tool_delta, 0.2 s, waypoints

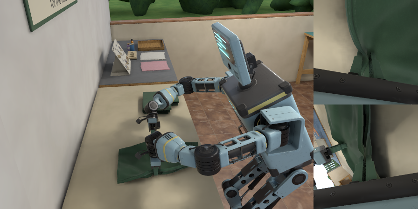R -48 910 1314, 5 65 -76, -4 76 65, 4. L -36 949 1101, -1 99 10, -5 -10 99, 16. Base. Camera 1764, -1 46 89, 100 3 0

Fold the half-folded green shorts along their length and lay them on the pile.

R500500500500500500496 L500503504498499500493 B500500500
